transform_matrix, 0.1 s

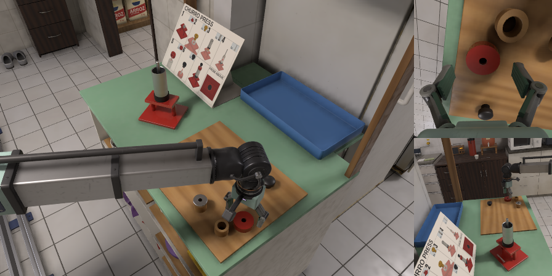R 776 -339 59, 0 0 -100, -35 94 0, 86. Base. Camera 415 -660 833, 41 58 -71, 81 -58 0
matrix: -0.936 -0.352 -0.001 0.776 -0.352 0.936 -0.002 -0.339 0.002 -0.001 -1.000 0.059; gripper: 0.086
base: 0.000 0.000 0.000

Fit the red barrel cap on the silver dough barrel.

matrix: -0.936 -0.352 0.000 0.776 -0.352 0.936 -0.002 -0.339 0.001 -0.002 -1.000 0.033
